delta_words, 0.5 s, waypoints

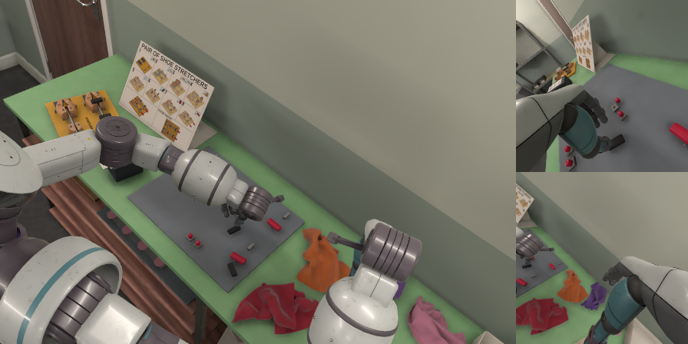R 346 845 516, 0 100 0, 46 0 89, 119, tips 21 -14 152, 30 130 154, 6 130 155. L 70 1224 890, -1 100 0, 57 0 -82, 28, tips 21 -34 153, 33 -82 154, 9 -82 155. Base. Camera 1303, 9 74 67, 99 -13 0

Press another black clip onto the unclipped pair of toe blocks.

R left 1 away 1 tipaway 0 L right 7 down 16 near 6 tipright 1t500500500i500500500m500500500 B500500500
